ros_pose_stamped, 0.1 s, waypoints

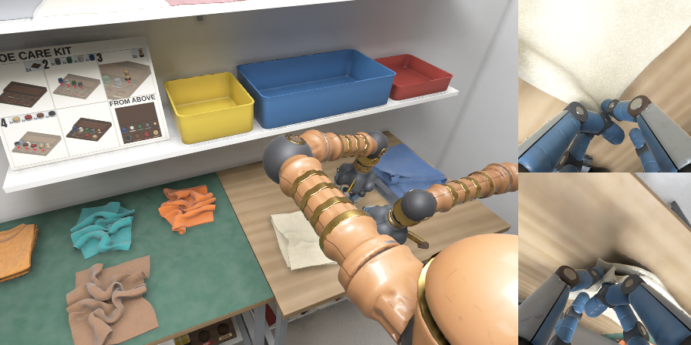R 556 -75 71, 41 1 -91, 11 99 6, 3, tips 0 -15 180, -21 0 142, 0 7 175, -48 0 179. L 738 -102 72, 20 4 -98, 11 99 7, 3, tips 0 6 176, -21 0 142, 0 -16 177, -72 0 179. Base. Camera 25 507 920, 72 -27 -64, -35 -94 1
right_pose: {position: {x: 0.5565, y: -0.0746, z: 0.0709}, orientation: {x: 0.061, y: 0.975, z: 0.019, w: 0.211}}
right_gripper: {position: 0.0026}
right_thumb: {thumb_x: 0.0000, thumb_y: -0.0148, thumb_z: 0.1804}
right_index: {index_x: -0.0208, index_y: 0.0000, index_z: 0.1416}
right_middle: {middle_x: 0.0000, middle_y: 0.0074, middle_z: 0.1748}
right_ring: {ring_x: -0.0476, ring_y: 0.0000, ring_z: 0.1790}
left_pose: {position: {x: 0.7384, y: -0.1016, z: 0.0720}, orientation: {x: 0.059, y: 0.993, z: 0.027, w: 0.099}}
left_gripper: {position: 0.0030}
left_thumb: {thumb_x: 0.0000, thumb_y: 0.0063, thumb_z: 0.1759}
left_index: {index_x: -0.0206, index_y: 0.0000, index_z: 0.1420}
left_middle: {middle_x: 0.0000, middle_y: -0.0163, middle_z: 0.1772}
left_ring: {ring_x: -0.0720, ring_y: 0.0001, ring_z: 0.1787}
base: {forward: 0.0000, left: 0.0000, turn_left: 0.000}

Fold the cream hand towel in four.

right_pose: {position: {x: 0.5576, y: -0.0601, z: 0.0824}, orientation: {x: 0.061, y: 0.975, z: 0.019, w: 0.211}}
right_gripper: {position: 0.0000}
right_thumb: {thumb_x: 0.0000, thumb_y: -0.0020, thumb_z: 0.1735}
right_index: {index_x: -0.0203, index_y: 0.0000, index_z: 0.1423}
right_middle: {middle_x: -0.0001, middle_y: -0.0027, middle_z: 0.1688}
right_ring: {ring_x: -0.0475, ring_y: 0.0000, ring_z: 0.1791}
left_pose: {position: {x: 0.7397, y: -0.0861, z: 0.0842}, orientation: {x: 0.055, y: 0.993, z: 0.029, w: 0.098}}
left_gripper: {position: 0.0000}
left_thumb: {thumb_x: 0.0000, thumb_y: -0.0026, thumb_z: 0.1701}
left_index: {index_x: -0.0206, index_y: 0.0000, index_z: 0.1421}
left_middle: {middle_x: 0.0000, middle_y: -0.0033, middle_z: 0.1702}
left_ring: {ring_x: -0.0715, ring_y: 0.0001, ring_z: 0.1788}
base: {forward: 0.0002, left: 0.0000, turn_left: 0.000}
